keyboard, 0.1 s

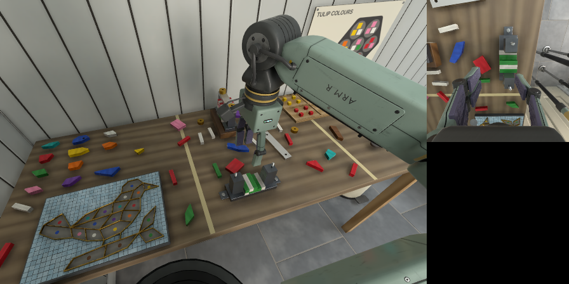R 91 352 327, 0 100 0, 29 0 -96, 62. Base. Camera 486, 0 71 71, 100 0 0

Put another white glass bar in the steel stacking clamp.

> a13 f5 w17 x1
